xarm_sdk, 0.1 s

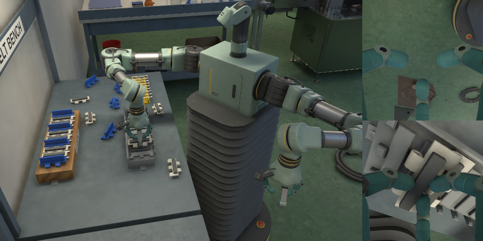R 405 -203 80, 1 0 -100, -59 -81 -1, 20, tips 0 -20 132, 14 9 131, -14 9 131. L 360 420 170, 0 0 -100, 0 -100 0, 38, tips 0 27 133, 23 -13 132, -23 -14 132. Base. Camera 1052 660 942, -59 -56 -58, -69 73 -1
right.set_servo_cartesian([405.0, -202.6, 80.4, -179.7, -0.4, -36.2])
right.set_gripper_position(119)
right.move_thumb(0.0, -19.6, 132.1)
right.move_index(14.5, 9.3, 131.2)
right.move_middle(-14.4, 9.2, 131.4)
left.set_servo_cartesian([360.3, 419.6, 170.2, -180.0, 0.1, 0.0])
left.set_gripper_position(225)
left.move_thumb(0.0, 26.9, 132.6)
left.move_index(23.2, -13.5, 132.4)
left.move_middle(-23.2, -13.5, 132.4)
base.move(0.0, 0.0, 0.0)

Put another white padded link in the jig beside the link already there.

right.set_servo_cartesian([405.0, -201.8, 73.7, -180.2, -0.6, -36.2])
right.set_gripper_position(31)
right.move_thumb(0.0, -18.0, 131.0)
right.move_index(13.5, 7.7, 130.4)
right.move_middle(-13.5, 7.6, 130.6)
left.set_servo_cartesian([360.4, 419.6, 170.1, -180.0, 0.1, 0.1])
left.set_gripper_position(228)
left.move_thumb(0.0, 26.7, 132.8)
left.move_index(23.3, -13.9, 132.5)
left.move_middle(-23.3, -13.9, 132.5)
base.move(0.0, 0.1, 0.0)
